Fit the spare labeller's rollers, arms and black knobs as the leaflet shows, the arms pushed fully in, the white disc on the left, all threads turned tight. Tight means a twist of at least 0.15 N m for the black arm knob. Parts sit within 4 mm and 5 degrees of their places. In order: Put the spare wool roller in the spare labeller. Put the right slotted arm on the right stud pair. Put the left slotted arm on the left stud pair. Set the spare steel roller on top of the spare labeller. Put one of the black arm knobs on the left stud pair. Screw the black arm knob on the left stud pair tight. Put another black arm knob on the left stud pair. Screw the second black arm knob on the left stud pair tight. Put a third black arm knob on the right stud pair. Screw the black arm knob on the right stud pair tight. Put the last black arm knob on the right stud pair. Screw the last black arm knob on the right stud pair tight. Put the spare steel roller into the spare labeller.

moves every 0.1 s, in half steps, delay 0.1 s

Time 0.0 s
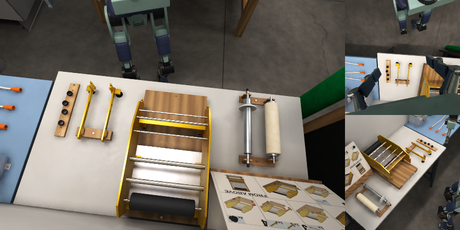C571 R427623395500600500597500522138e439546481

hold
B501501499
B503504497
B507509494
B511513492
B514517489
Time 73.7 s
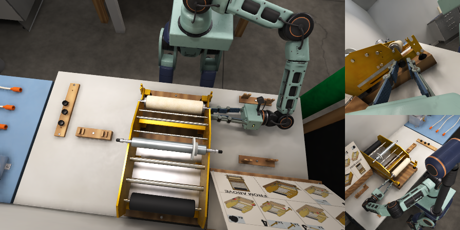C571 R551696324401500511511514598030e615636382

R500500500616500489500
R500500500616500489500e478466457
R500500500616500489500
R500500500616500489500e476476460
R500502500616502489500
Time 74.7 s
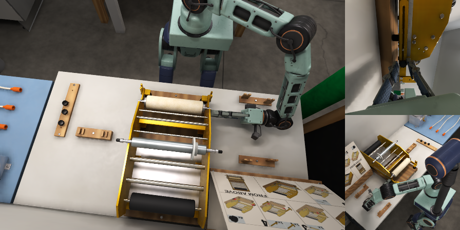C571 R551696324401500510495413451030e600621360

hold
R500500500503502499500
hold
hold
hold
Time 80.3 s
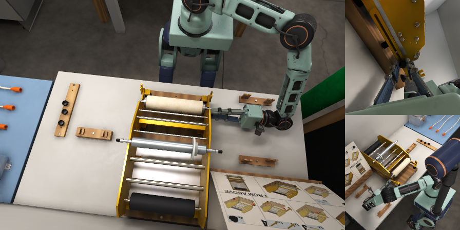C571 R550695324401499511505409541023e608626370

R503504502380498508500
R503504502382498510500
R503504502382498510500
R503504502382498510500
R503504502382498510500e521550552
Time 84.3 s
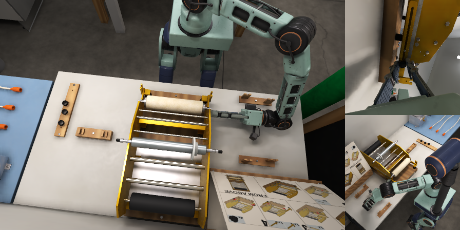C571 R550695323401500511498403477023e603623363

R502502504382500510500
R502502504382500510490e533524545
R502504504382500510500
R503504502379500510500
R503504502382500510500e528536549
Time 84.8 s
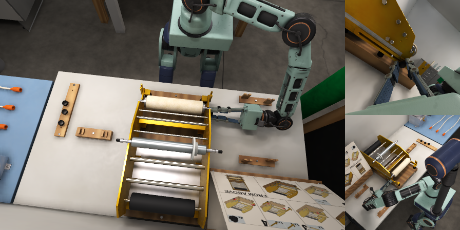C571 R550695324401499511509436576023e611629374

R503504502382498510500
R503502502382498510500
R503502502382498510500e519542548
R503502502379498510500
R503502502378498512500
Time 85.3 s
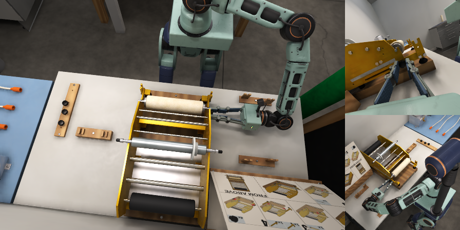C571 R550695324401500512511530595023e615638384

R503502502381500511500e508558543
R504502500384500511500
R504502500381500511500
R504502500388500511500e494558534
R504502500432498506500
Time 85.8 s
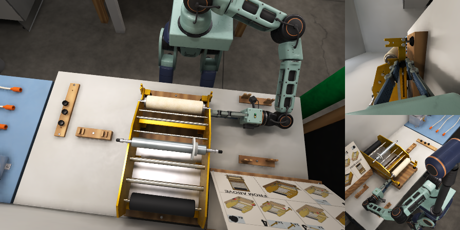C571 R549696324401500512500600503022e616656396

R504500500483498501510
R504500500544500495507
R504502500594500491500e505454477
R500502500613500487500
R497500501615500488500
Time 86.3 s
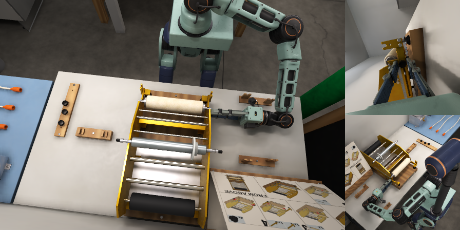C571 R550696324401500511502598520030e617652394

R500500500616500489500e496446466
R500500500618500490500
R500500500619500489500
R498500499617500488500
R500500500616500489500
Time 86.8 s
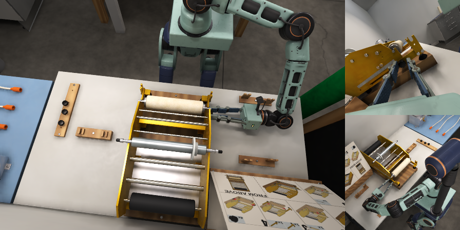C571 R550696324401500511511514599030e614634381

R500500500615500491500e480468461
R500500500616500489500
R500502500616500489500e478474464
R498502499616500489500
R500500500616500489500
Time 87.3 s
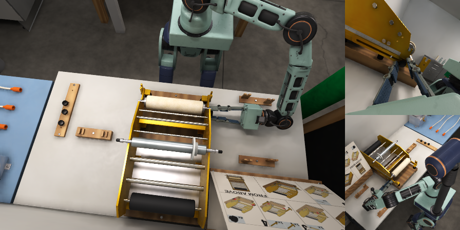C571 R550696324401500510506417556030e608626370

R500498500616500489500
R499500502616500489500e470484462
R499502502616500489500
R498502499611500491500
R498500499568500494500
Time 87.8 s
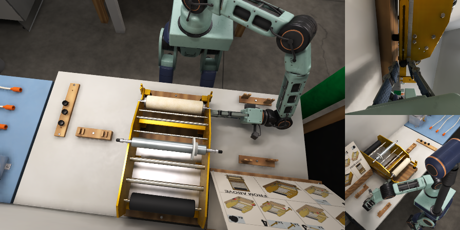C571 R550696324401501510494413451030e599621359

hold
hold
hold
R500500500451502506487e518506521
R500500500401502510500
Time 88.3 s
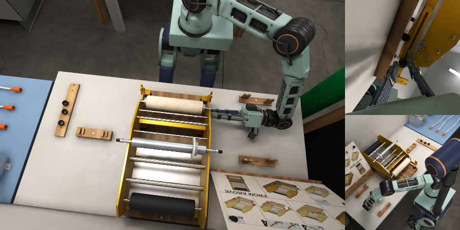C571 R550696324401501511493422438030e599621359

R502500501384500511500
R501502503382500510500e537520543
R502502504382500510500
R503502502381500511491
R503504502382500510500
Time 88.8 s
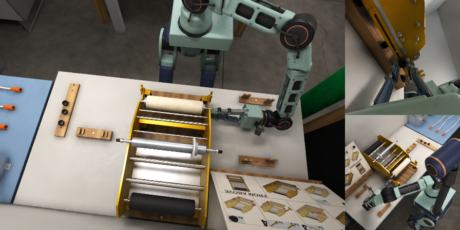C571 R550695324401500511505409542023e608626370

R503504502382500510500e528532545
R503504502383500508500
R503504502385498509500
R503504502384498511500
R503504502382498510500e521546549
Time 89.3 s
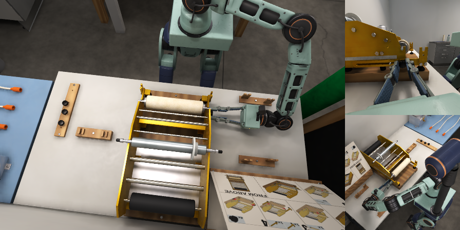C571 R550695324401500512512498599022e614635381

R503502502381498511500
R503502502384498511500e513554546
R500500500520500499500
hold
hold
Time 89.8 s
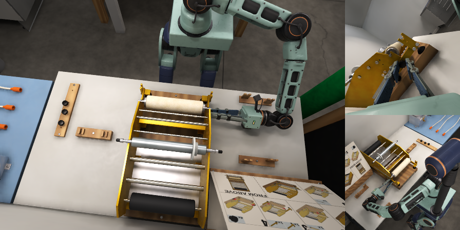C571 R550695324401500511509555583023e616641386

hold
hold
R500500500463500502500
R500500500423500505500e508530529
R500500500407500507500
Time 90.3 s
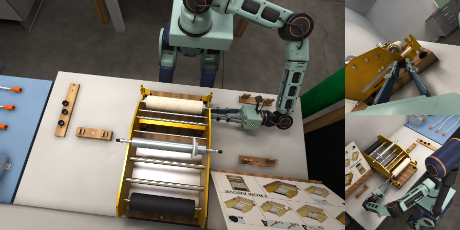C571 R550695324401500511509560580023e616642388

R500500500412500507500
R500500500445500505490
R500500500477498502490
R500500500494498501490
R500500500499500502500
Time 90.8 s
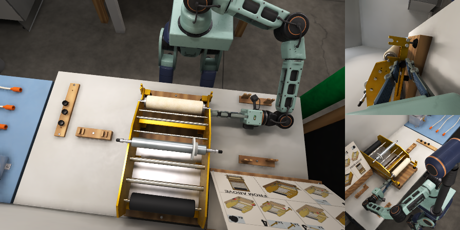C571 R549695324401502511506591540023e617647392

Re499510502
hold
hold
R500500500476500504500
R500500500458500506500
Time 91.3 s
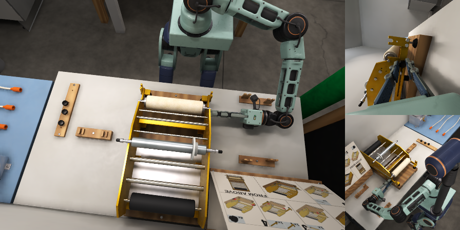C571 R549695324401501511506592538023e617649392

R502498501469500504500
hold
hold
R501498498497500501510
R501498498497500501507
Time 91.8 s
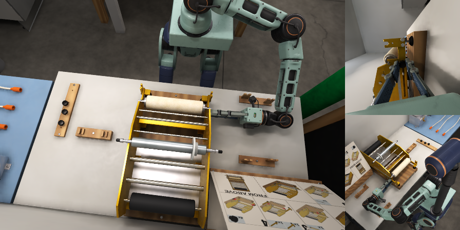C571 R549695324401501511503598522023e617651393

hold
hold
R504500500
R523498501
R540488500499500497516
